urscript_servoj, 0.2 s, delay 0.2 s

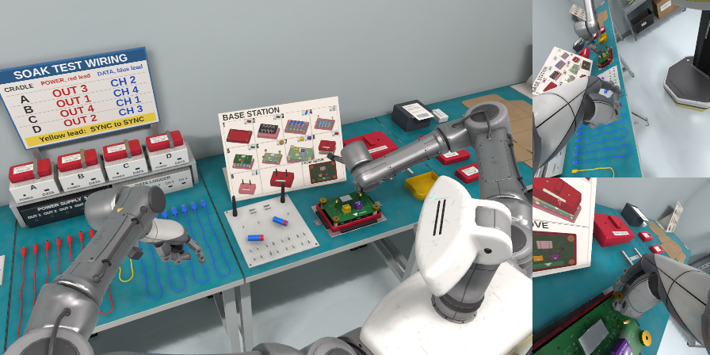R joints 85 69 -102 118 63 -91 144, 613 -374 52, 0 0 -100, 29 -96 0, 12, tips 16 35 133, 27 63 135, 7 64 134, -10 45 61. L joints 113 91 -101 117 134 -64 -49, 512 322 231, 0 14 -99, -6 99 14, 0, tips 27 -85 102, 31 -119 131, 6 -44 70, -11 -41 63. Torso joints 624. Base. Camera -113 455 998, 65 -40 -65, -54 -84 -1
servoj([1.4903, 1.2086, -1.7734, 2.0595, 1.1081, -1.5923, 2.5061]) # right
rq_move(225) # right
set_thumb([0.016, 0.035, 0.133]) # right
set_index([0.027, 0.063, 0.135]) # right
set_middle([0.007, 0.064, 0.134]) # right
set_ring([-0.010, 0.045, 0.061]) # right
servoj([1.9704, 1.5923, -1.7712, 2.0507, 2.3312, -1.1132, -0.8515]) # left
rq_move(255) # left
set_thumb([0.027, -0.085, 0.102]) # left
set_index([0.031, -0.119, 0.131]) # left
set_middle([0.006, -0.044, 0.070]) # left
set_ring([-0.011, -0.041, 0.063]) # left
set_torso([0.624])
set_base([0.000, 0.000, 0.0000])

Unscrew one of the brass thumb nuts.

servoj([1.4903, 1.2679, -1.8143, 2.1156, 0.9709, -1.4752, 2.3360]) # right
rq_move(255) # right
set_thumb([0.016, 0.051, 0.128]) # right
set_index([0.024, 0.053, 0.131]) # right
set_middle([0.006, 0.056, 0.131]) # right
set_ring([-0.011, 0.047, 0.060]) # right
servoj([1.9710, 1.5925, -1.7712, 2.0523, 2.3305, -1.1127, -0.8501]) # left
set_thumb([0.027, -0.085, 0.103]) # left
set_middle([0.006, -0.043, 0.070]) # left
set_ring([-0.010, -0.040, 0.064]) # left
set_base([0.000, 0.000, -0.0001])
